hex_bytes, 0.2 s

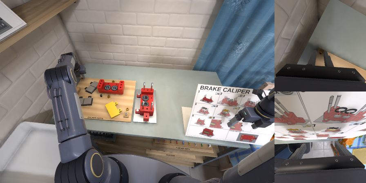R 493 539 240, 1 100 0, 100 0 -8, 100. L -431 651 679, -9 96 28, 96 0 28, 24. Base. Head 12 50. Camera 1501, 0 77 64, 100 0 0

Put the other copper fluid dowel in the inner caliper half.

8008008008008008001767FD8038047E87F67F7FEF800800800800800
